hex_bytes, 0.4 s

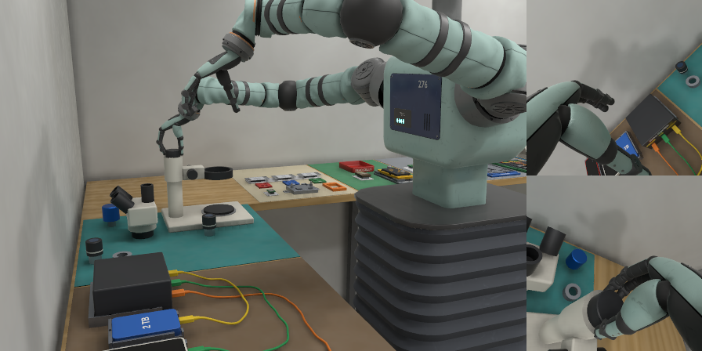R -268 249 1389, -1 100 0, -97 -1 25, 32, tips 5 13 106, 20 57 105, 4 60 105. L -103 90 977, 0 100 0, 95 0 30, 81, tips 13 10 103, 18 -89 104, 3 -90 105. Base. Camera 464, 0 23 97, 100 1 0

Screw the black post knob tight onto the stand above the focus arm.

80A80180180E7FAA8CF948118008008008008008008008007FC7F7804800800800000800800800800800800800800800800800800
